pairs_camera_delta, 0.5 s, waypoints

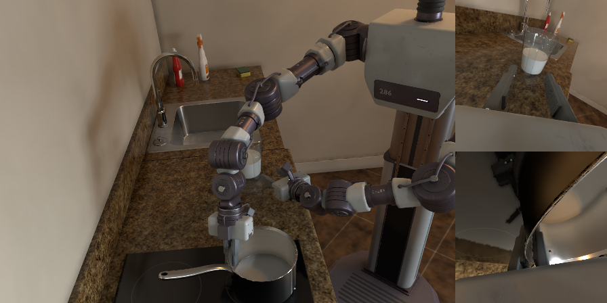R 12 304 977, 4 98 20, 90 5 -43, 8. L 141 73 1214, -48 -28 83, 86 -34 38, 52. Camera 1757, -9 -83 -54

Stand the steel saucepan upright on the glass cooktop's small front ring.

R: position x=+1 y=+0 z=-1 rotation rx=-0.1 ry=+0.1 rz=-0.1 grip=+30 | L: position x=+0 y=+0 z=+0
